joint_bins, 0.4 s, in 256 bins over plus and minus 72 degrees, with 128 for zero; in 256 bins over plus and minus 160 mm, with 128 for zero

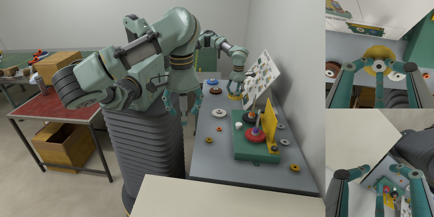R joints 154 55 -122 98 -106 137 57, 379 -357 404, 0 0 -100, -34 94 0, 52, tips 0 -34 146, 30 17 146, -29 17 146. L joints 108 58 -114 103 -112 95 -28, 475 348 109, 0 0 -100, 74 -67 0, 28, tips 0 21 146, 20 -12 146, -19 -11 145. Torso joints 357. Base. Camera 541 -806 736, -38 75 -54, 91 39 -10

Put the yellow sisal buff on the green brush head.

128 128 128 128 128 128 128 92 128 128 128 128 128 128 128 128 128 136 110 134 117 135 139 130 24 128 128 128 126 129 127 130 129 127 128 128 128 128
